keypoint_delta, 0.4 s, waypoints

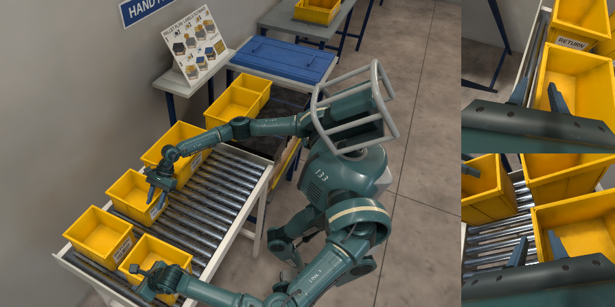R -289 1021 736, -32 75 -59, -88 0 48, 41. L -280 1022 431, -59 75 29, 44 0 90, 41. Base. Camera 1923, 1 71 70, 100 -1 0

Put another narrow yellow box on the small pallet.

R500500500465500519535500481 L500500500482501464517501536 B500500500
